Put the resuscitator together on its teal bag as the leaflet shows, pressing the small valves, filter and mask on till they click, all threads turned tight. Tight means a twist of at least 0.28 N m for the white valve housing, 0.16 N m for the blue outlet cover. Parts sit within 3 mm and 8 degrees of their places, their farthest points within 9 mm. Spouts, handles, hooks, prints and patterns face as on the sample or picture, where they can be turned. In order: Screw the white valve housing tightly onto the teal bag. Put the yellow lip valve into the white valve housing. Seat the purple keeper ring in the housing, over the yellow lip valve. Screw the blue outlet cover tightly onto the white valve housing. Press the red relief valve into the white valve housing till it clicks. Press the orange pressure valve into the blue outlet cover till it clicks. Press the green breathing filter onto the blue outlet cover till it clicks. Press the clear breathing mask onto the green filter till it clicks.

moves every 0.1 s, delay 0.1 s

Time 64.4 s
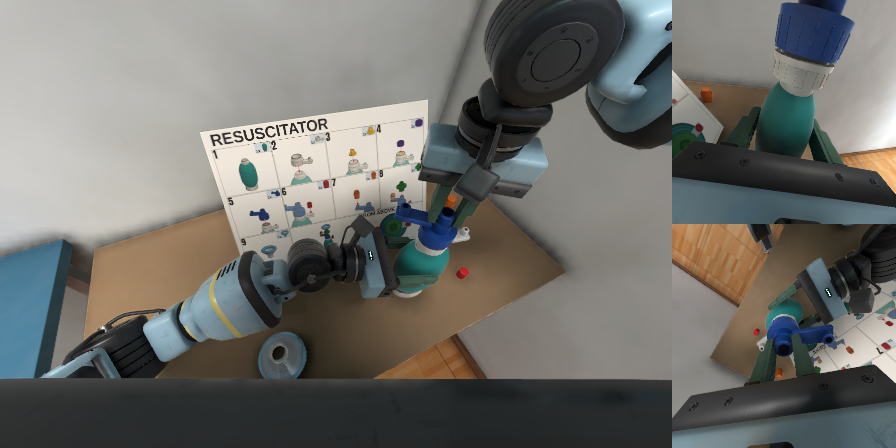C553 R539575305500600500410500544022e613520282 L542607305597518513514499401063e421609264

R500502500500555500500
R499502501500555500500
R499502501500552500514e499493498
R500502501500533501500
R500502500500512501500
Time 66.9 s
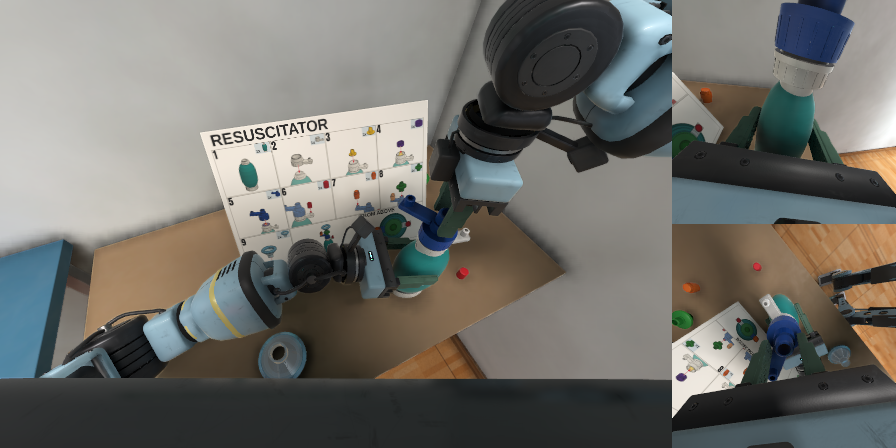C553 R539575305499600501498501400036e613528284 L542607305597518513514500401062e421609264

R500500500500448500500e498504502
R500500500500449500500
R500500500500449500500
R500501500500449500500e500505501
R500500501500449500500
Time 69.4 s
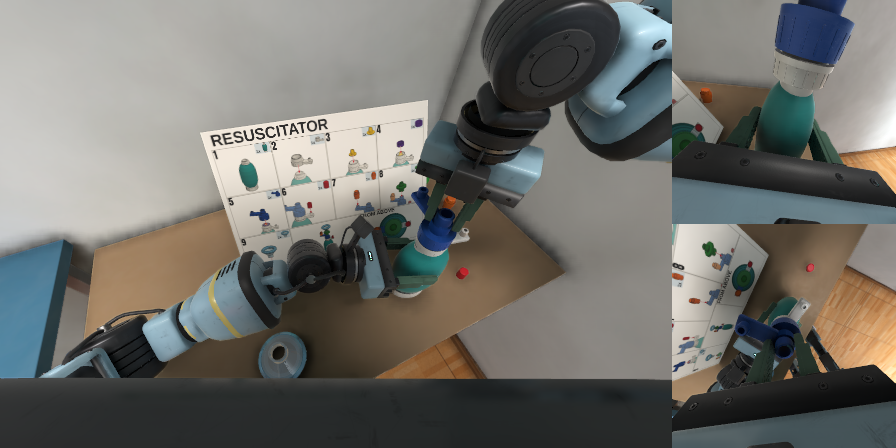C553 R539576305500600500576501435028e613531285 L542607305597518513514500401062e421609264

R499502501500553500500
R499502501500552500500e499494499
R499502501500552500500
R499502500501553500500
R500502500501553500500e500493498
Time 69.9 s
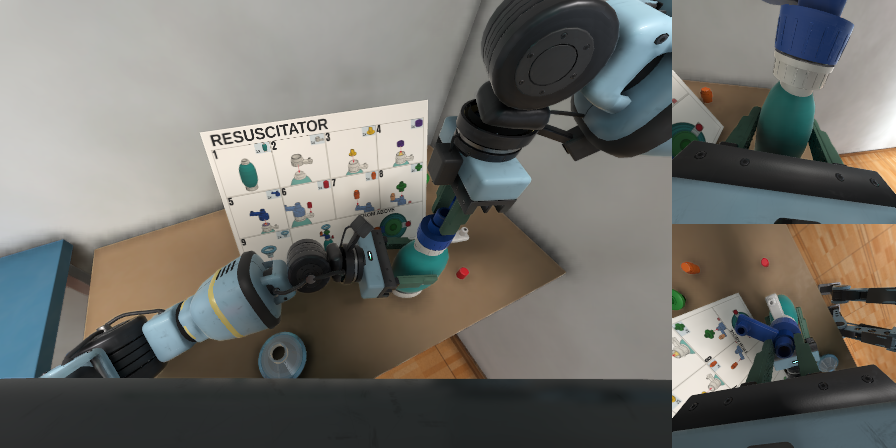C553 R539576305500600500498500400028e613528284 L542607305597518513514499401063e421609264

R500502501500552500500
R500502501500552500500
R499502501500552500500
R499502501501553500500e500492498
R500501501501553500500
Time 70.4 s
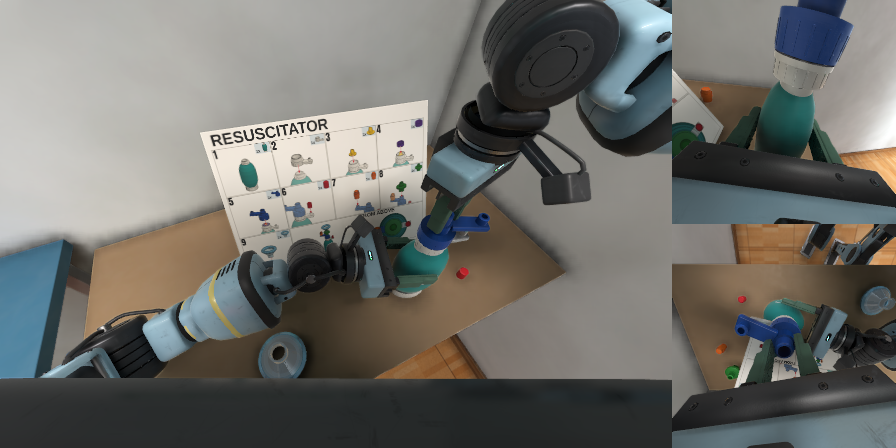C553 R539576305499600500416500445028e613526283 L542607305597518513514499401063e421609264

R500501501500553500500
R500501501500552500500
R500501501500552500500e499492498
R500501501500552500500
R500501501500552500500
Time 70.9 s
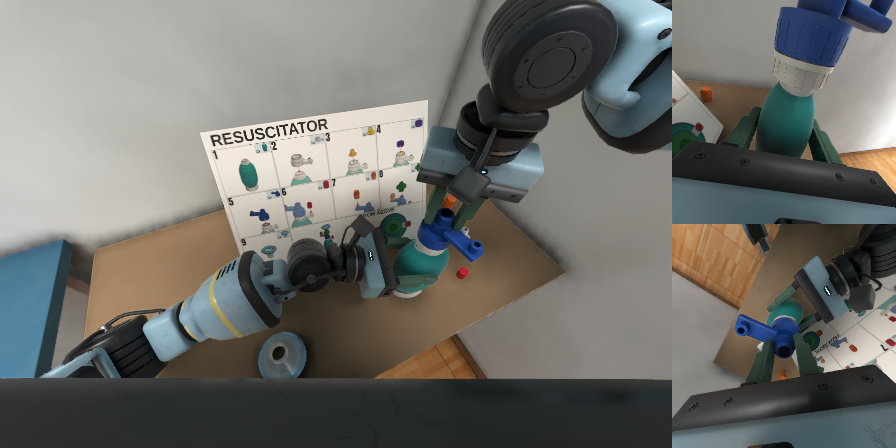C553 R538576305499600500408499539028e613522282 L542607305597518513514499401063e421609264

R500501501500552500500e500491497
R500501501500548500500
R501500501501530500500
R501500501500511500500
R501500501500502500500
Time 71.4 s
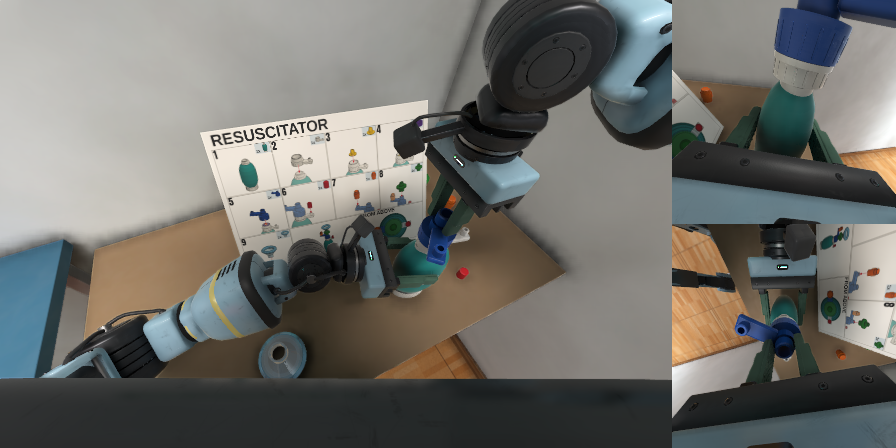C553 R538576305499600500468499595028e613518281 L542607305597518513514499401063e421609264

hold
R500500500500501499500
R500500500500507499500
R500500501500514500500
R501500501500516500500
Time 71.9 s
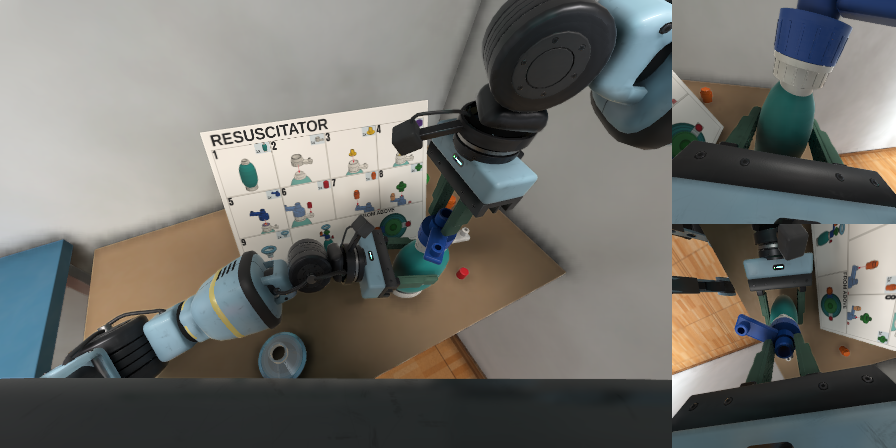C553 R538576305499600500474500597028e613518281 L542607305597518513514499401063e421609264

R501500500500515500510
R500500500500509500508
hold
hold
R500500500500497500500
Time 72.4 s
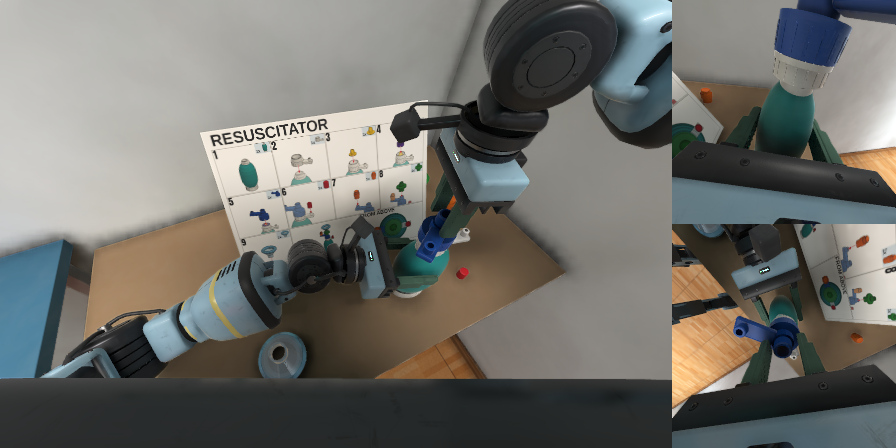C553 R539576305499600500494500600036e613517281 L542607305597518513514500401062e421609264

R500500500500481500500
R500501500500464500500
R500501500500456500500e502505501
R500500500500455500500
R500500500500455500500
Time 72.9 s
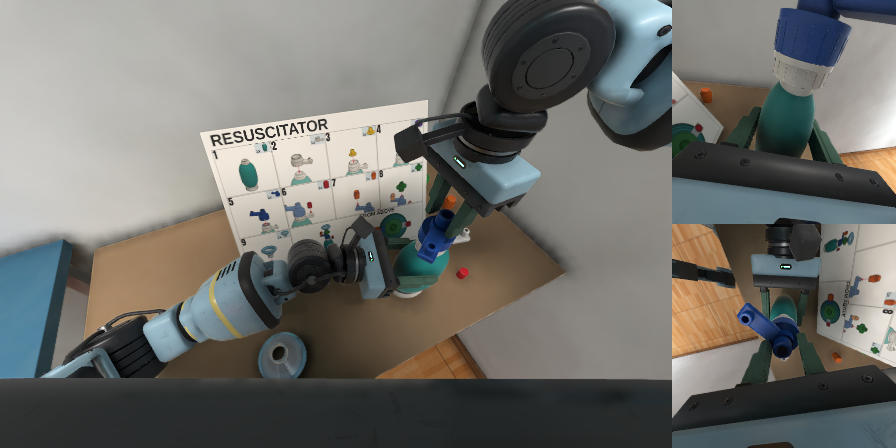C553 R538576305499600500444499583036e613520282 L542607305597518513514500401062e421609264

R500500500500458500500e501504501
R501500500500473501500
hold
R500500500500499500500
R499500500500500500479
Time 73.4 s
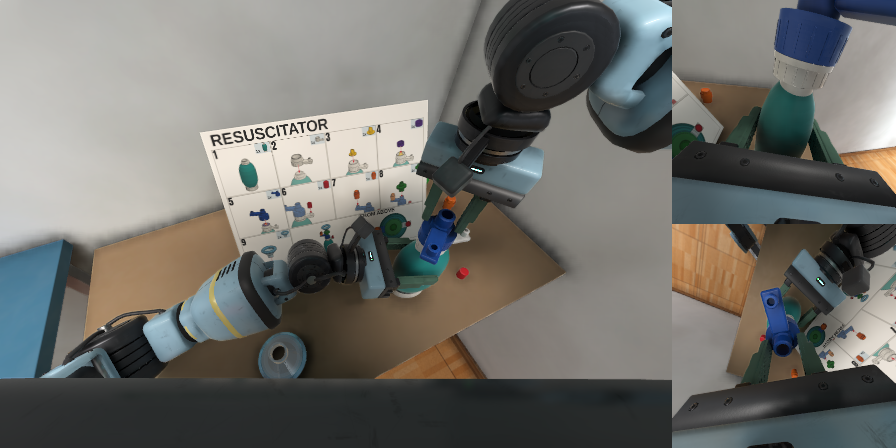C553 R539576305499600500412499547036e613521282 L542607305597518513514500401062e421609264

hold
hold
hold
R500501501500502500500
R500501501500508500500
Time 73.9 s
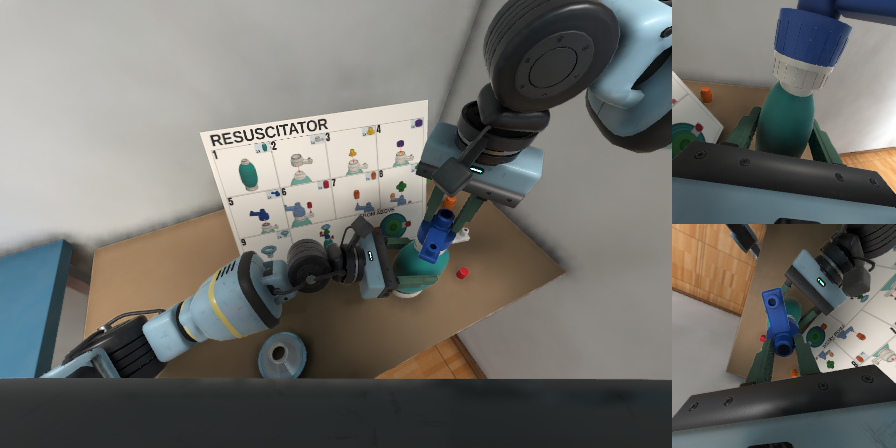C553 R539576305499600500411499546028e613521282 L542607305597518513514500401062e421609264

R500501501500516500500
R500501500500527500500
R500501500500535500500
R500501500500538500500e499493498
R500501501500539500500
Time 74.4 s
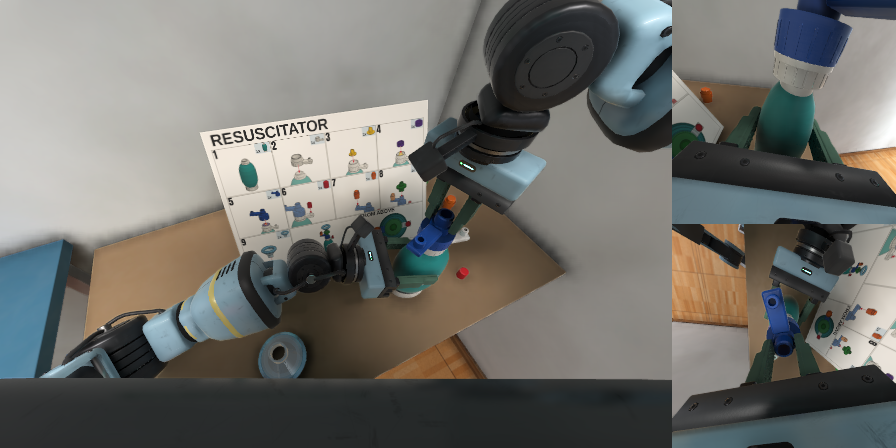C553 R539576305499600500435499576028e613520282 L542607305597518513514499401063e421609264

R500501500500539499500
R500500501500536499500
R500500500500523500500
R500500501
hold
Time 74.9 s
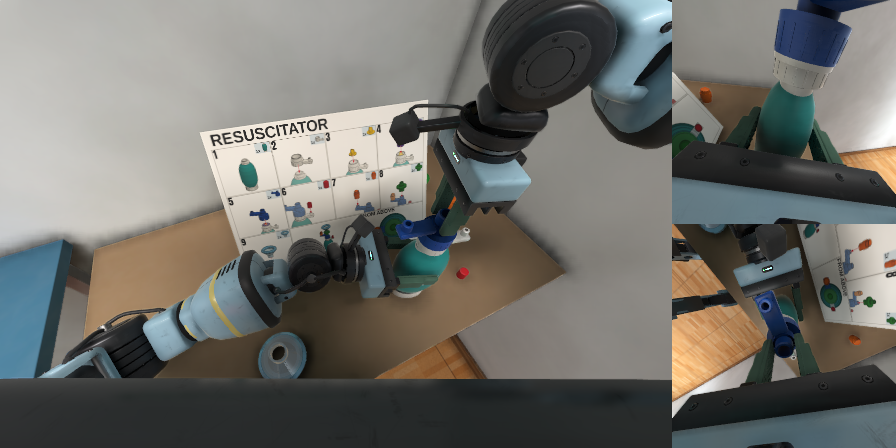C553 R539576305499600500494500600028e613517281 L542607305597518513513499401063e421609264

hold
R500500501500500500510
R500500501500500500508
hold
hold
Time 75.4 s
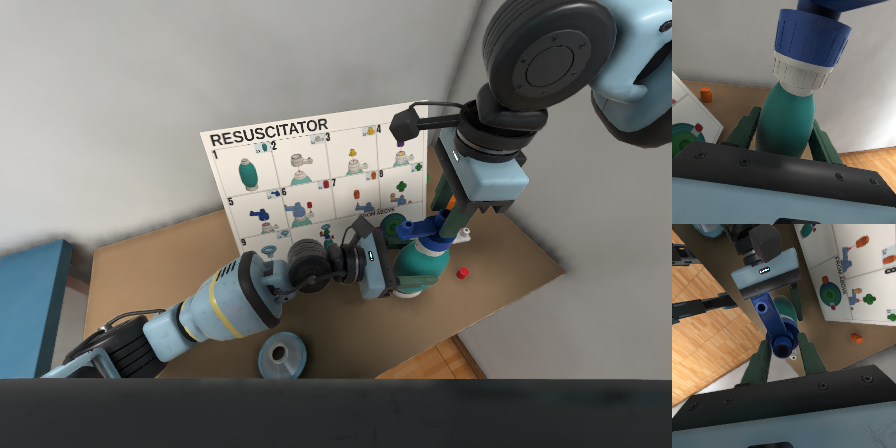C553 R538576305499600500494500600036e612517281 L542607305597518513514500401062e421609264

R501501500500490500500
R501501500500473500500e501501500
R500500500500471500500
R500500500500484500500
R500500500
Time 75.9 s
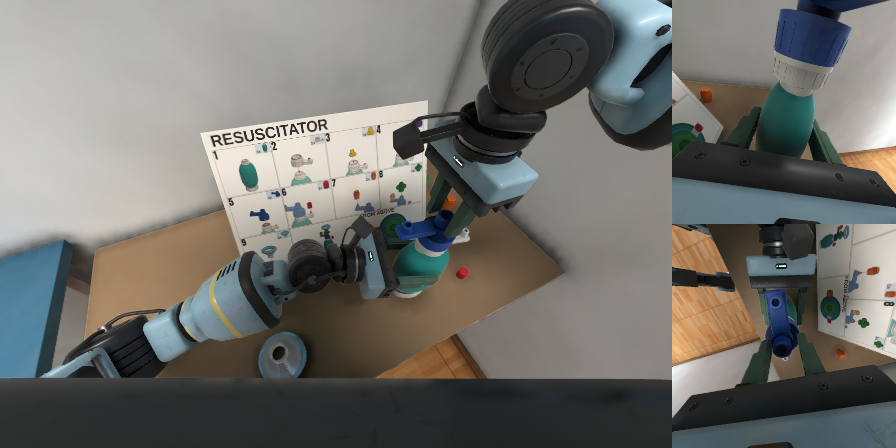C553 R539576306499600500463500593036e613518282 L542608305597518513514500401062e421609264

R500500500
R500500500500500500477
hold
hold
hold
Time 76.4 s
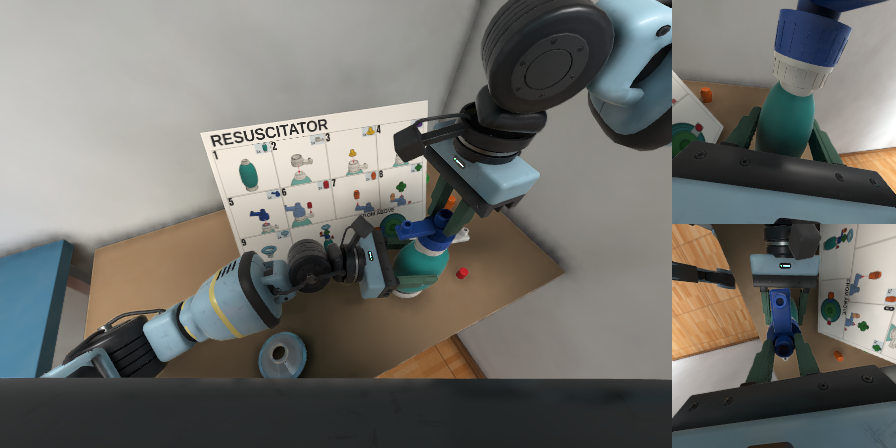C553 R539576305500600500461500592028e613519282 L542608305597518513514499401062e421609264

R500500501501505500500
R500500501501512500500
R500500501500519500500
R500500501500524500500
R500500501501521500500
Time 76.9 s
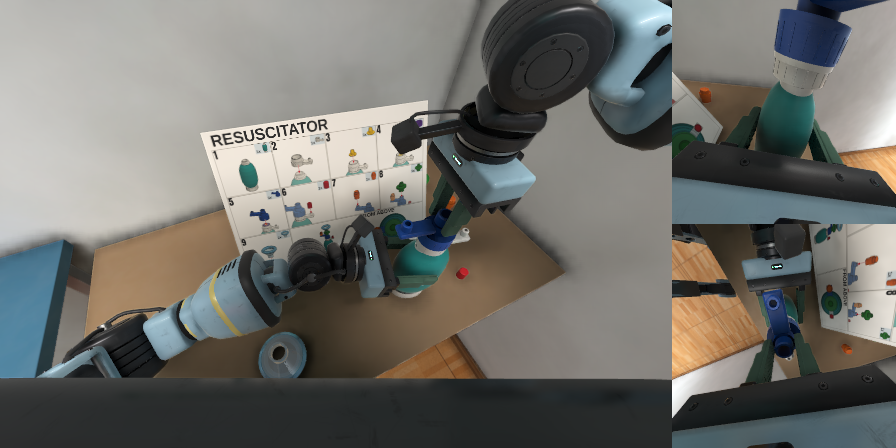C553 R539576305500600500480500598029e613518282 L542608305598518513513499401063e421608265

R499500500501511501500
hold
R500500501500501500500
hold
hold
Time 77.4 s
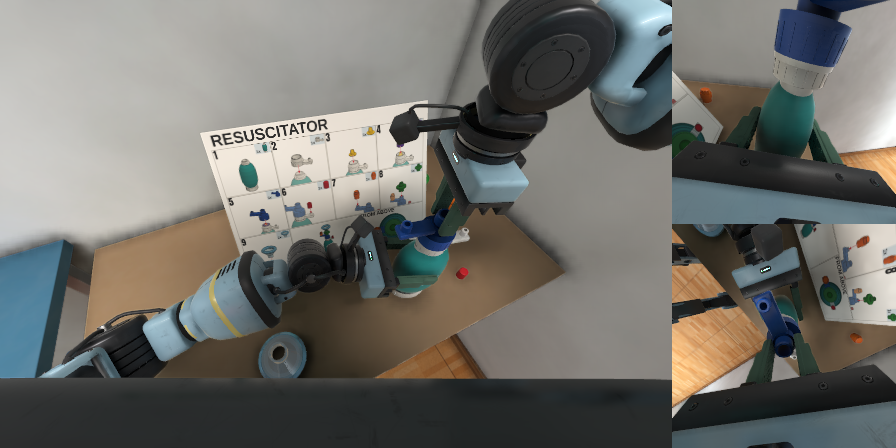C553 R539576305499600500494500600028e613518281 L542608305598518513513499401063e421609264

R500500500500500500510
R500500500500500500508
hold
hold
R500499500500497500500
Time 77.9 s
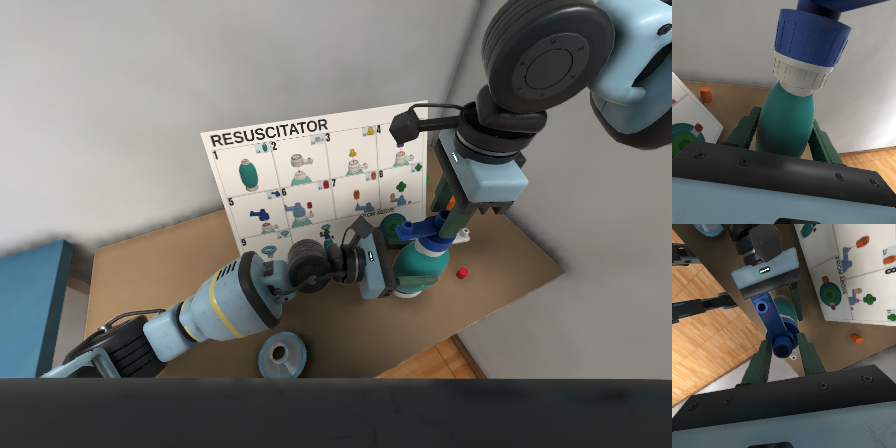C553 R538576305499600500494500600036e613518281 L542608305597518513514500401062e421609264

R500498500500492500500
R500498500500482500500
R500499500500470500500e500500500
R500499501500472500500
R500499500500486500500
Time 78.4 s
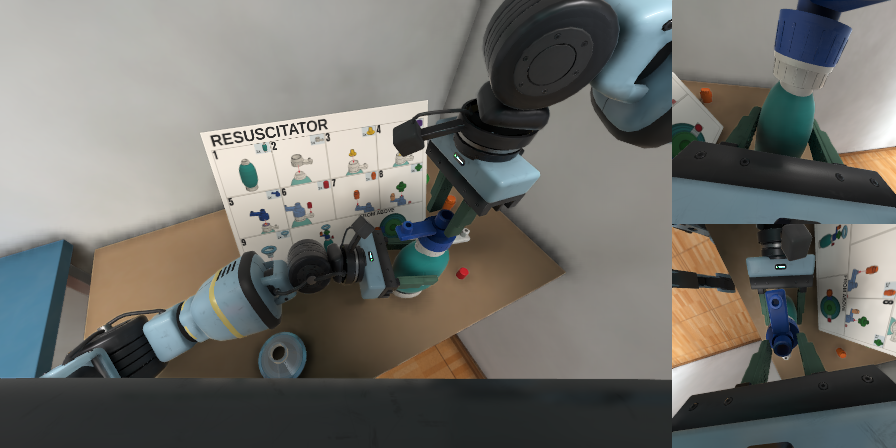C553 R538575305499600501462499592036e613518281 L542607305597518513514500401062e421609264

R500500500
hold
R500501500500500500477
hold
hold
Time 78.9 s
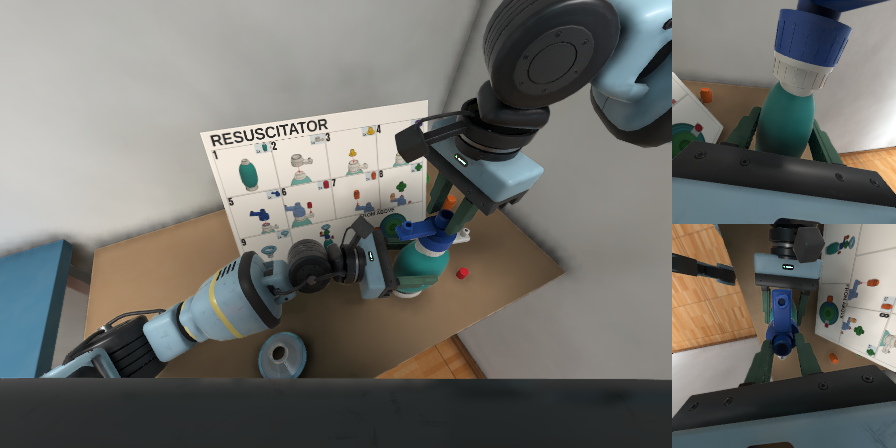C553 R538575305500600500455499589024e613518282 L542607305597518513514500401062e421609264

R500500501
hold
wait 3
R500500501500505501500
R500500501500512500500
R500500501500518500500
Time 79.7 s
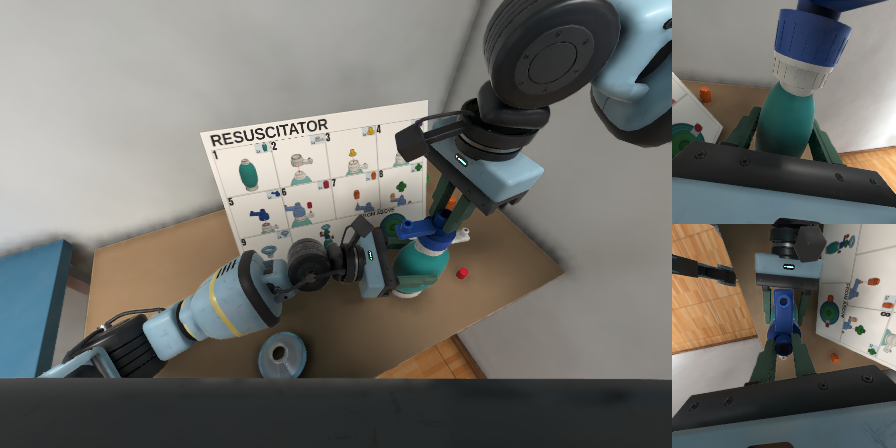C553 R538575305499600500460500592022e613518281 L542607305598518512512499401063e421608265

R500500501501520500500
R500500500501516500500
R499500501500510501500
R499500501500505501500
hold
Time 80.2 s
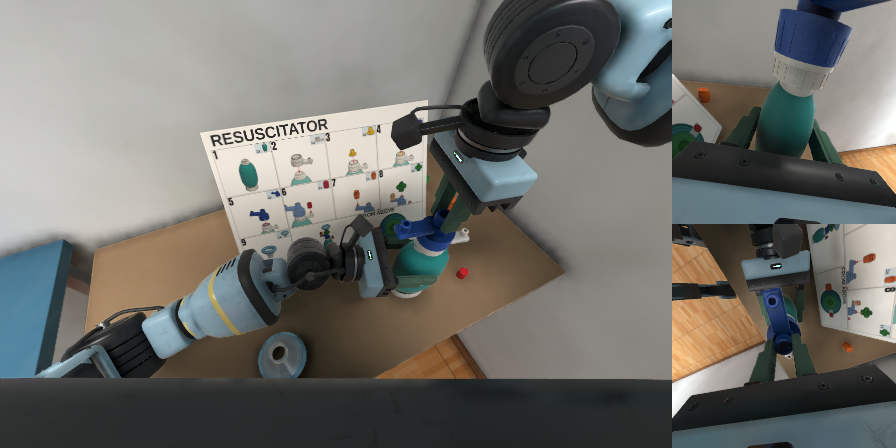C553 R538575305499600500478500598022e613518281 L542607305598518512512499401063e421608265

hold
R500500501500503500514
hold
hold
hold
R500497500
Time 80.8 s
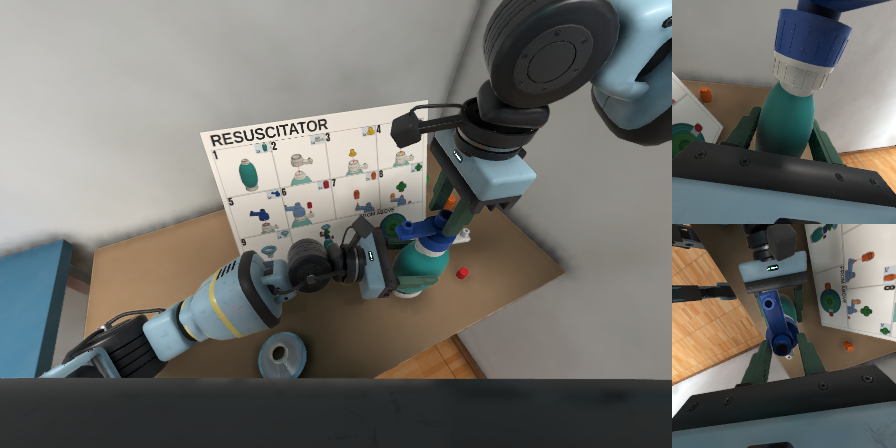C553 R538575306499600500480500598036e612518281 L542607305597518513513500401063e421609264

R500492500
R501485500
R503478500501501501500
R513479502502503503505
R526488503502506505500
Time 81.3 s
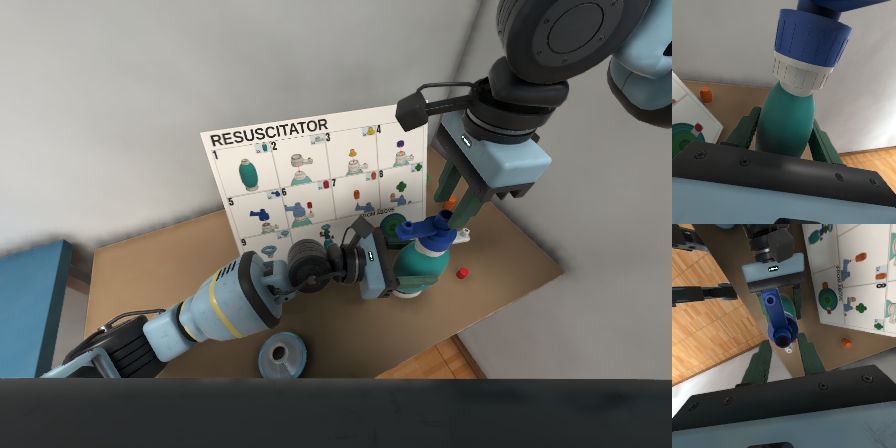C553 R539569305499600501481499598036e613515280 L542607305597518513514500401062e421609264

R537495504503508507500e537509468
R542498505503509508500
R539505505503510509500
R532517504503510509500
R524529503503511510500
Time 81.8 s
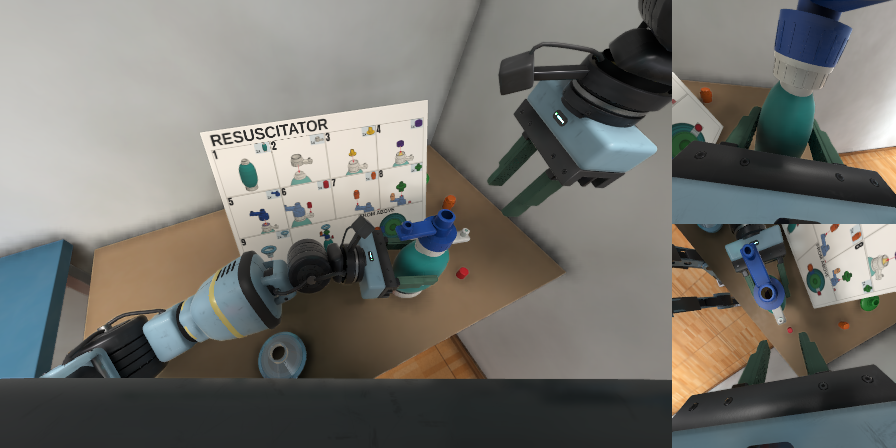C553 R559567308484598508499491600041e634524261 L542607305597518513514500401062e421609264

R519539503502511511500
R515546503502511511500
R512549503502511511500
R511549502501511511500
R510549502501511511500e508515480
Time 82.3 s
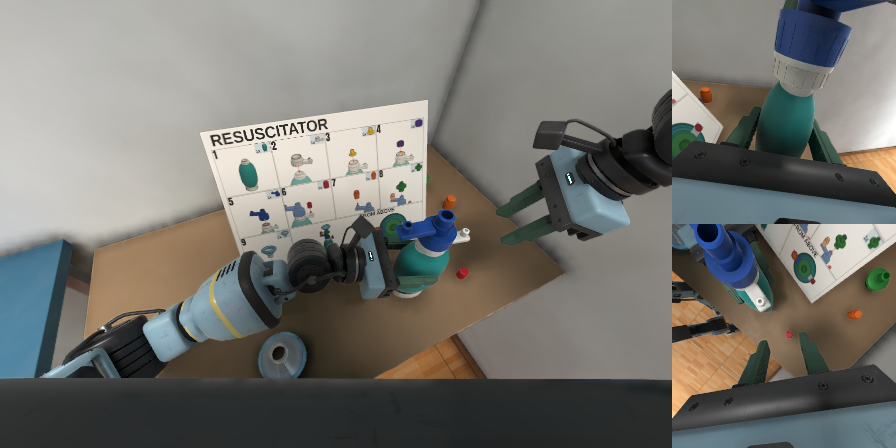C553 R569590310467593517521490597041e643539246 L542607305597518513514500401062e421609264

R509548502501510511500
R509547503501510512500
R509544502500509511500
R508537502500507509500
R505528501500505506500
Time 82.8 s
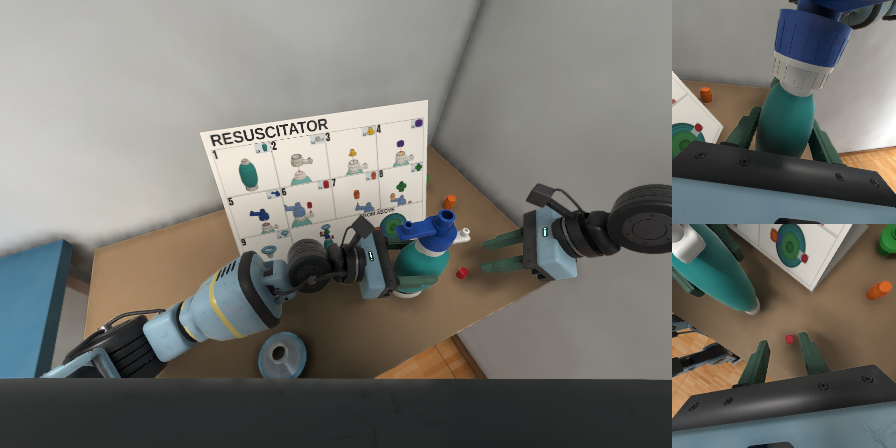C553 R573613311453585523538496592041e645544240 L542607305597518513514500401062e421609264

R503518501500504504500
R502510501500502503500
hold
hold
hold
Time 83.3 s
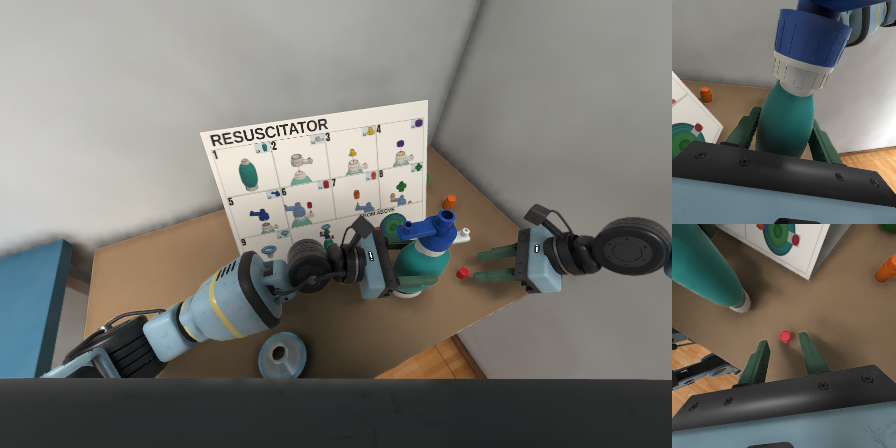C553 R575623311448581526544499590041e645547240 L542607305597518513514500401062e421609264

R498505501
R496511503
R493520504
R491524505
R492521504
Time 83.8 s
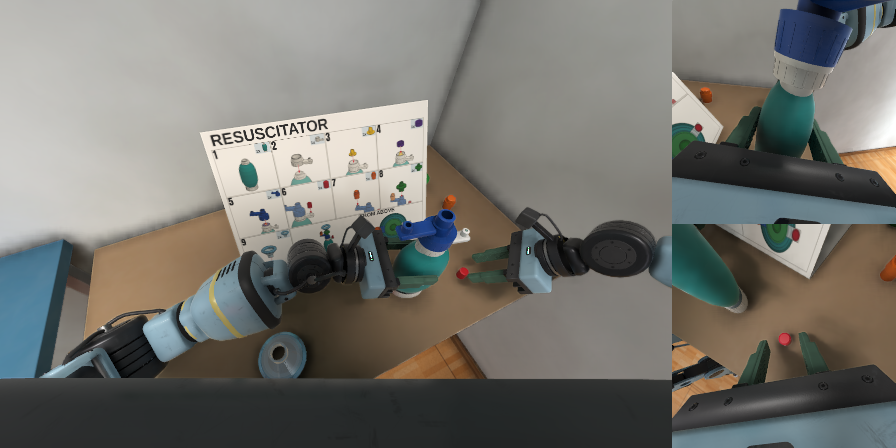C553 R573627313448581526544499590041e644548243 L542607305597518513514500401062e421609264

R494514503e495502513
hold
R499501501
hold
R500500500500500500468
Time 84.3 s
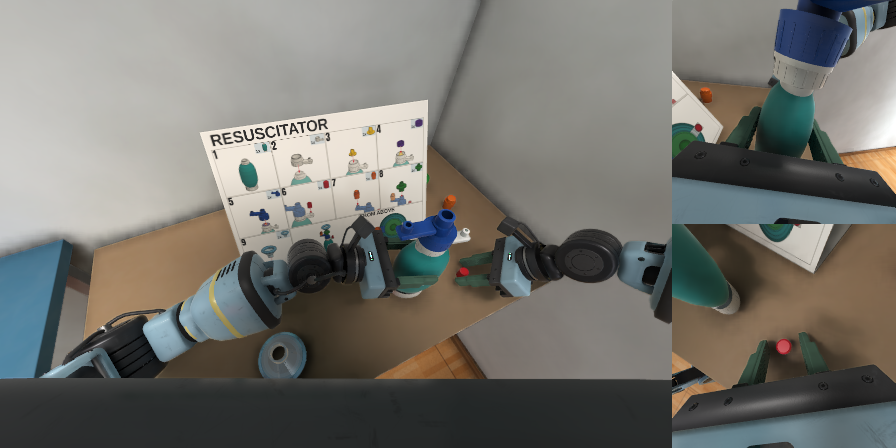C553 R570634314448581526544499590041e642550248 L542607305597518513514500401062e421609264

hold
hold
hold
hold
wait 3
R500495500
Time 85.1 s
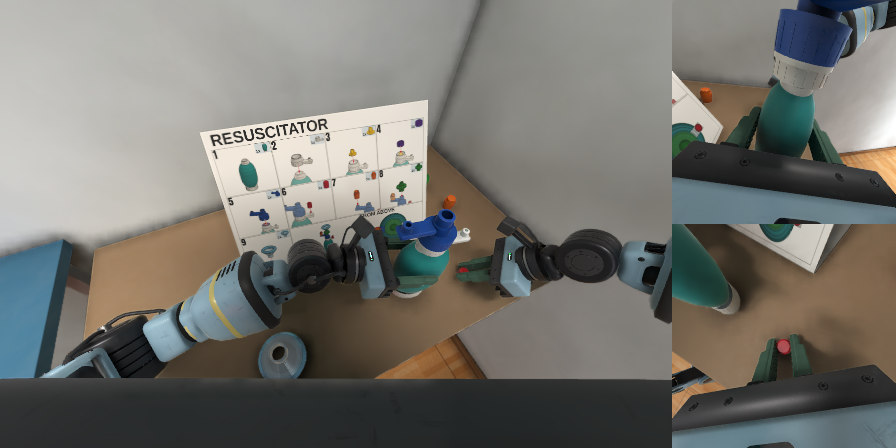C553 R570634314448581526544499590018e642550248 L542607305597518513514500401062e421609264

R500487500
R500475500
R499465499500499500500
R497457499500497500500
R495452498499495500500
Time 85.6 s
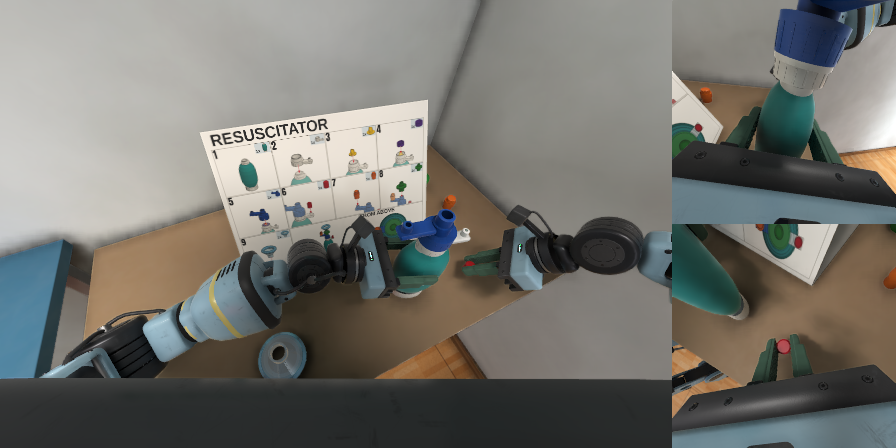C553 R570623314448581526543499590018e644547244 L542607305597518513514500401062e421609264

R495450498499495500500
R495450498500495500500
R494450497500495500500
R493450497500495500500e501487500
R493453497500495500500e499486503
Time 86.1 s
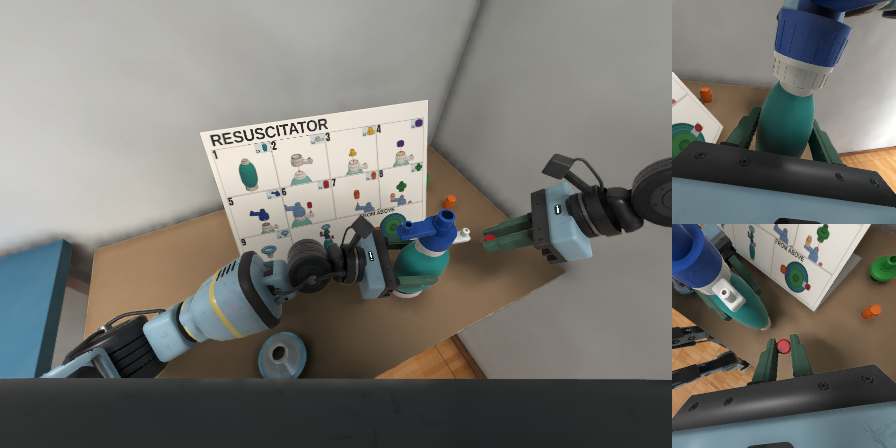C553 R568596312446582521535499594018e645542240 L542607305597518513514500401062e421609264

R492457497500495500500
R491467497499495500500
R489478497
R484489495500497501500
R480497492500497500500
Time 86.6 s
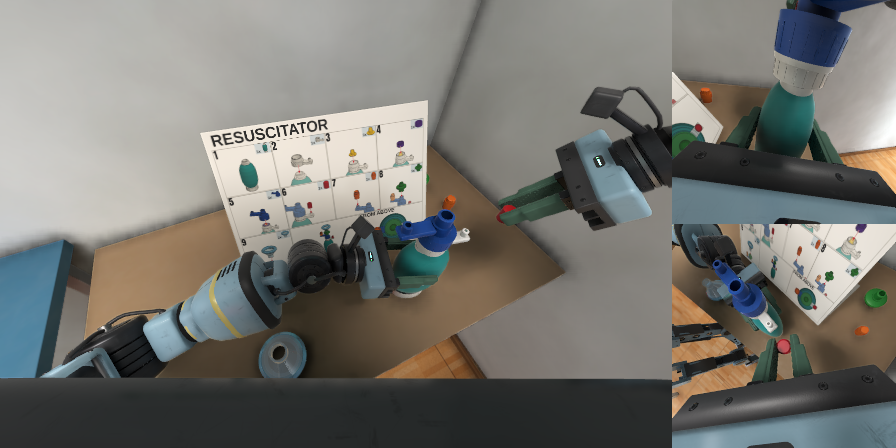C553 R563576310445582517528499596018e644537243 L542608305597518513514500401062e421609264

R482500493500498500500
R487500496
R494500498500499501500
hold
R500500500500500500500
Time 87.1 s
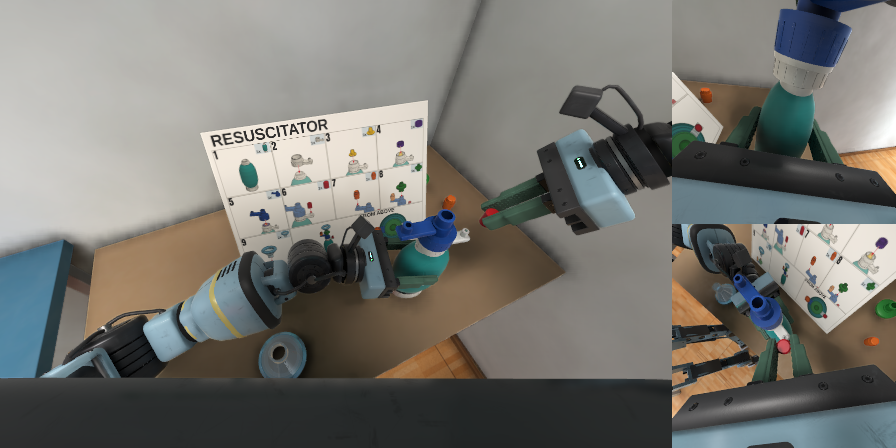C553 R555575307444582515524499597018e643536247 L542608305597518513514500401062e421609264

hold
hold
R497503501
R494507502
R490511503
